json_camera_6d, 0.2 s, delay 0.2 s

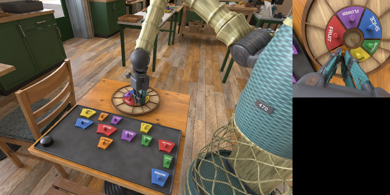R -34 15 816, -3 80 60, 79 -35 51, 12. Base. Camera 1299, 3 -79 -61
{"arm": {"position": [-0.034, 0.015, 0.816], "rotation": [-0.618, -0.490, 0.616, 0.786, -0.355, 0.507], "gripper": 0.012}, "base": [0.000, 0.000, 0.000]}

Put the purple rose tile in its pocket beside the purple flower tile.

{"arm": {"position": [-0.034, 0.015, 0.816], "rotation": [-0.618, -0.489, 0.615, 0.785, -0.354, 0.508], "gripper": 0.022}, "base": [0.000, 0.000, 0.000]}
